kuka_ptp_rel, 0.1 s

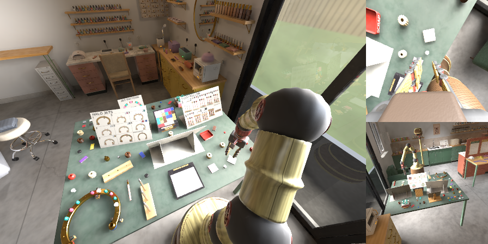R joints 46 -3 37 108 0 39 18, 338 -313 198, 0 1 -100, -90 -45 0, 32. Torso joints 277. Base. Camera 48 154 951, 64 -28 -72, -41 -91 0

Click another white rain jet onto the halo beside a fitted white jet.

PTP_REL {A1 -0.07, A2 1.94, A3 1.55, A4 -0.60, A5 -0.02, A6 -2.90, A7 0.10}
